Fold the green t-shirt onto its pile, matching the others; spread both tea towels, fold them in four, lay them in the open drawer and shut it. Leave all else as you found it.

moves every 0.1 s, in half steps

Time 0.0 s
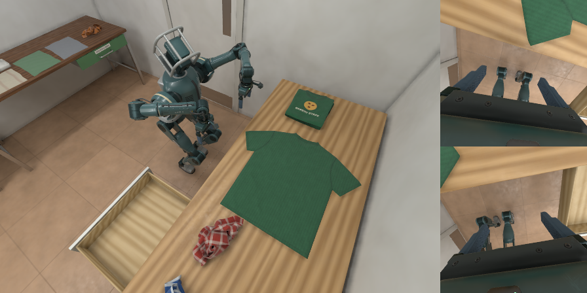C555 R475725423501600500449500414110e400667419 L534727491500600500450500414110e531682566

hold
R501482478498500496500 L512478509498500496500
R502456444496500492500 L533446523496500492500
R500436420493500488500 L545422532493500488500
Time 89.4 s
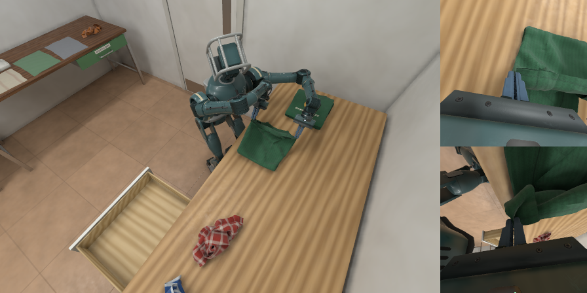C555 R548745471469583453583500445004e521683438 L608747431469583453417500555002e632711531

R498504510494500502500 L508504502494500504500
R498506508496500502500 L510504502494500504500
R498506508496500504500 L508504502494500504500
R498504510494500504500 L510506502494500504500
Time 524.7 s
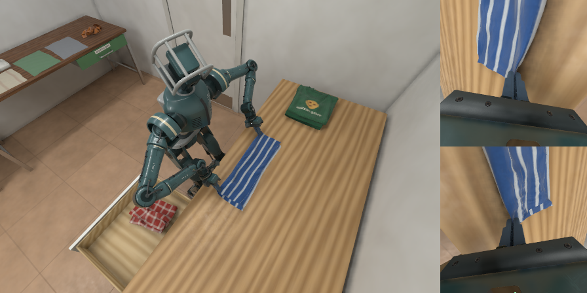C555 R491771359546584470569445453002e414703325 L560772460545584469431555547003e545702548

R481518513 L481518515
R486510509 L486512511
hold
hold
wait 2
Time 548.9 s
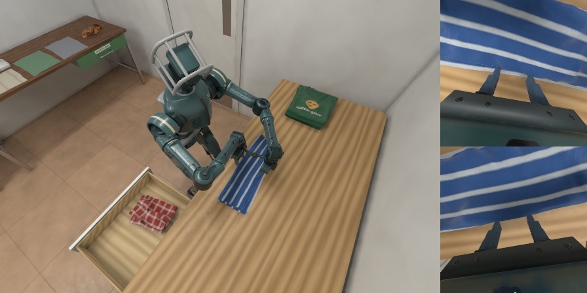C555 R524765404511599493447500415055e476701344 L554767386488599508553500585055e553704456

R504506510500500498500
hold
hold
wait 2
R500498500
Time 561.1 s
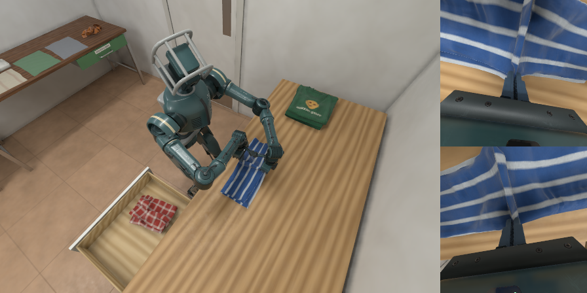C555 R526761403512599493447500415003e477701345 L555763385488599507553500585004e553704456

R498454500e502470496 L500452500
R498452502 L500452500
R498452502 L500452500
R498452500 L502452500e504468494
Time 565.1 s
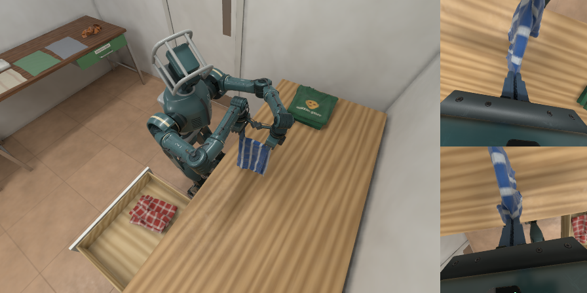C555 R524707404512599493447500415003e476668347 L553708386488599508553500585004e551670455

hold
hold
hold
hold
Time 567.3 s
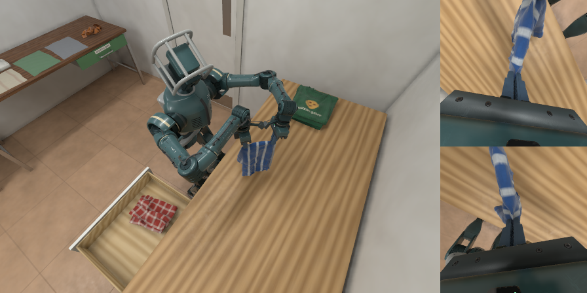C555 R526706388515599494518492402003e468671339 L560707394488599489482509598004e560671473

R513500473496464498500 L503498514496464500500
R515500473496464498500 L501500514496464498500
R515500473496464498500 L501500514496464498500
R517500473496464498500 L499500512498466500500
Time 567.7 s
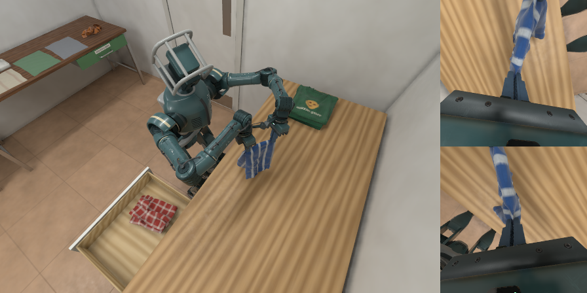C555 R529706383517598496542489410003e466673337 L560707397493598484458512590004e562671479

R519498475496464498500e492500494 L497500512498466500500
R519498477496464498500 L497500512498464498500
R519500479496466498500 L497500512496464498500
R521502477496464496500 L494500510496464498500
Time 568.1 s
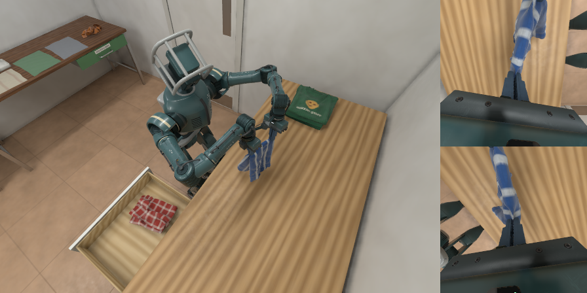C555 R533706378519598498563486424003e465674336 L559707400498598480437514576004e563670484

R523500479498464496500 L492500508498464498500e499486516
R523500479498464496500 L492500508498464496500
R519500481498468498500 L492500506498466498500
R513500487498478498500 L494500504498478498500
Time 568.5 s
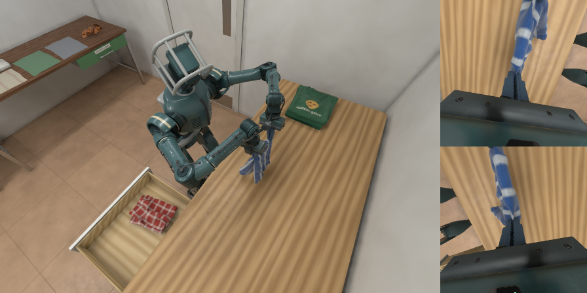C555 R538706374522598502580483442003e465676336 L558707401506598479420517558004e563668486

L498500502500492500500
hold
hold
hold
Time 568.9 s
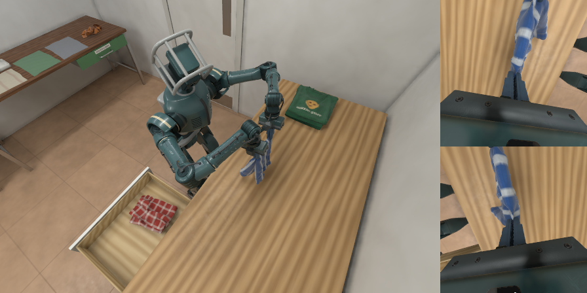C555 R538706373522597502582483445003e465676336 L558707402506598479418517555004e562668486

hold
hold
hold
hold
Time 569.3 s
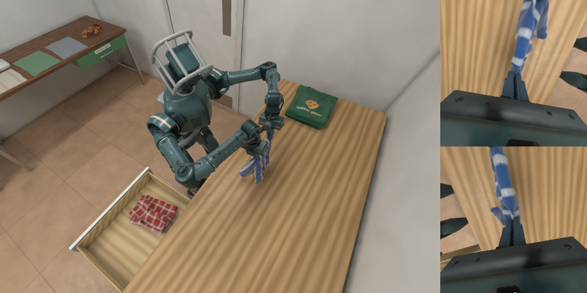C555 R538706373522597502582483445003e465676336 L558707402506598479418517555004e562668486

hold
hold
hold
hold
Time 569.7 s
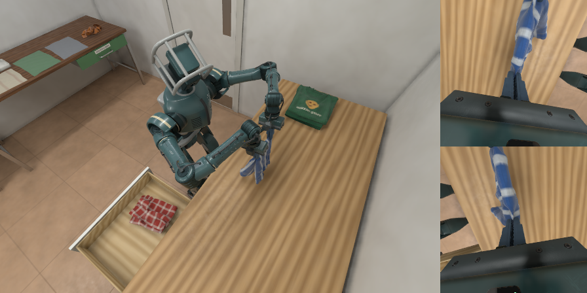C555 R538706373522597502582483445003e465676336 L558707402506598479418517555004e562668486

hold
hold
hold
hold
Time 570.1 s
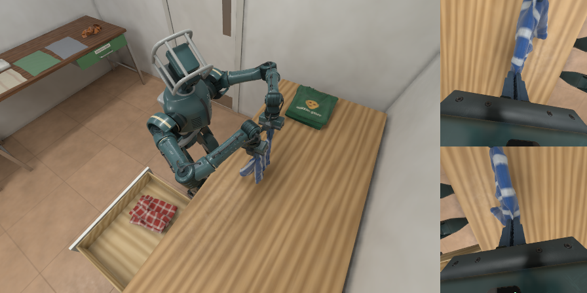C555 R538706373522597502582483445003e465676336 L558707402506598479418517555004e562668486

hold
hold
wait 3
B497500500
B489498500
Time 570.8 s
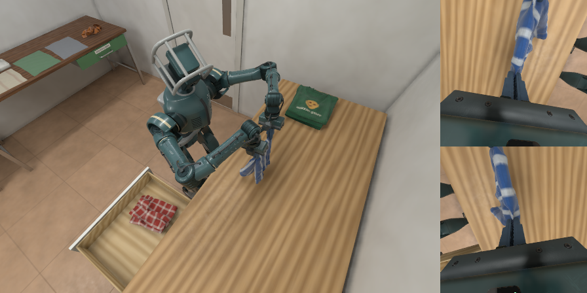C555 R538706373522598502582483445003e464676336 L558707402506598479418517555004e562668487

B479497500
B470495500
B461495499
B454493499
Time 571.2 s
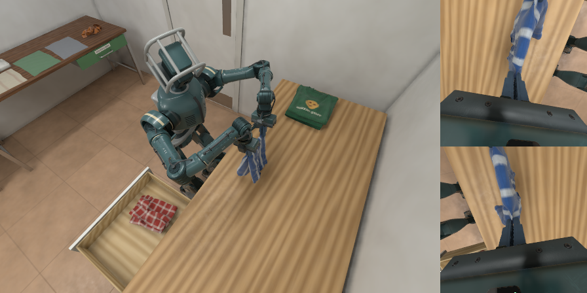C555 R528706378522598502582483445003e454676341 L547707406506598479418517555004e552668491

B447492500
B441491500
B436491499
B431490499
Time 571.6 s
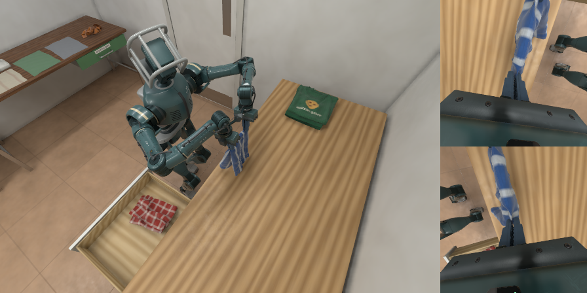C555 R506706388522598502582483445003e432676351 L525707417506598479418517555004e530668502

B429490499
B429490500
B429490500
B430489499
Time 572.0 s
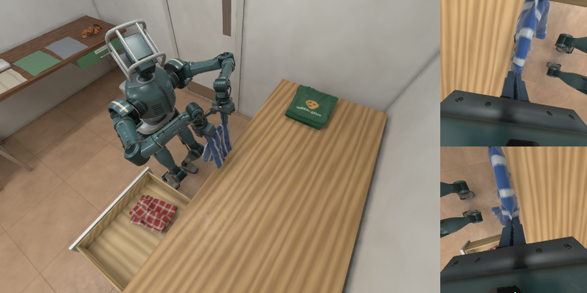C555 R479706401522598502581483445003e405676364 L498707430506598479418517555004e503668515

B433490499
B436491499
B441492500
B446492500
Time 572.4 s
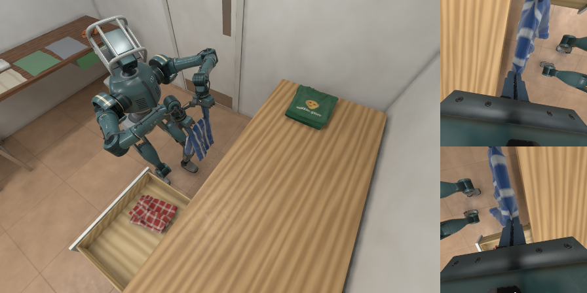C555 R454706413522597502581483444003e380676376 L473707441506598479419517555004e479668526

B453493500
B462494499
B470496499
B480497500
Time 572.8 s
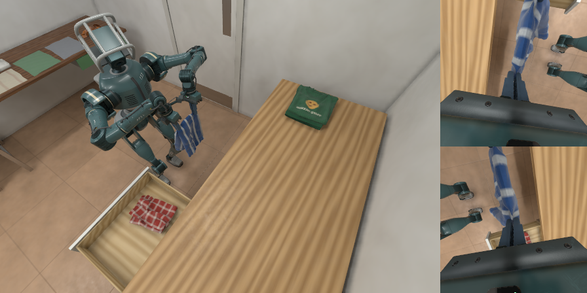C555 R438706420522597502581482444003e365676384 L458707449506598479419517556004e463668533

B489498500
hold
B500498500
B501496500
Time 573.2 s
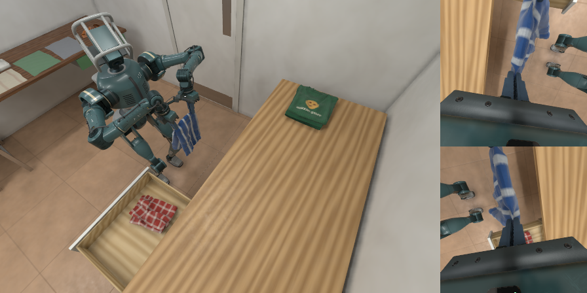C555 R436706421522598502581483444003e362676385 L456707450506598479419517556004e461668534

B500493500
B500491500
B500488500
B501486500
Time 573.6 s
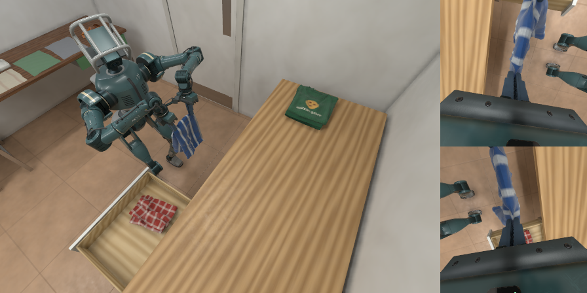C555 R434706418522598502581483444003e360676382 L454707447506598479419517556004e459668531

B501484500
B501482500
B500479500
B500477500
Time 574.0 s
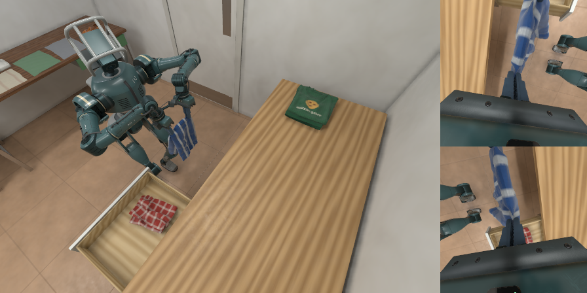C555 R430706412522598502581483444003e356676375 L450707440506598479419517556004e455668525

B501475500
B502474500
B502472500
R500500500 B501471500
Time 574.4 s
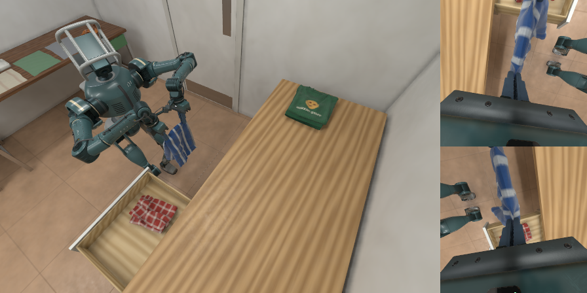C555 R425706403522598502581483444003e351676366 L444707431506598479419517556004e449668516

B501468499
B501467499
B502465500
B502464500
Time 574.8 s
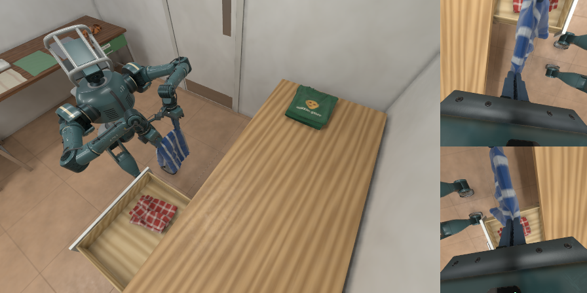C555 R417706391522598502581483444003e343676354 L437707419506598479419517556004e442668504

B502463500
B501462500
B501461500
B502460500
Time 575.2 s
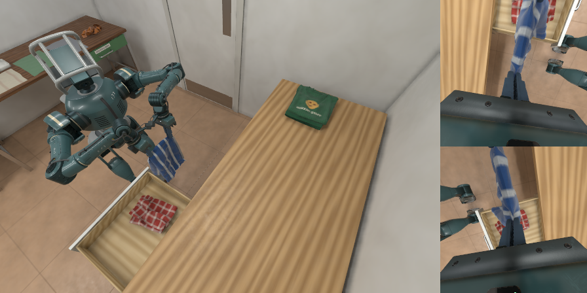C555 R409706378522598502581483444003e335676341 L428707406506598479419517556004e434668491

B502460500
B502459500
B502458499
B502457499
